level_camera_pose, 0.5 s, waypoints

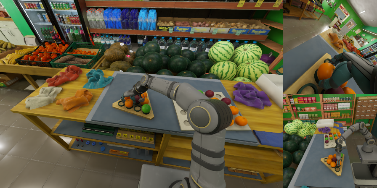R -79 514 461, -5 100 2, -96 -5 27, 49, tips 13 7 105, 18 69 105, 3 69 105. Base. Camera 577, 0 69 73, 100 0 0
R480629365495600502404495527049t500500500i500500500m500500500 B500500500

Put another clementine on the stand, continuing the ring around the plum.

R481628365495600502404495527060t500493500i500507500m500507500
